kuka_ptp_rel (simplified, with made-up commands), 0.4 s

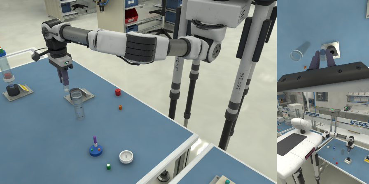R joints 10 105 95 81 74 88 101, 608 -456 141, 0 1 -100, -20 -98 -1, 20. Torso joints 646. Base. Camera 1116 260 642, -69 -46 -56, -56 83 1

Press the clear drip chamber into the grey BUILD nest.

PTP_REL {A1 3.74, A2 -1.30, A3 1.21, A4 4.12, A5 1.33, A6 -2.47, A7 -7.46}
GRIP(0.1)
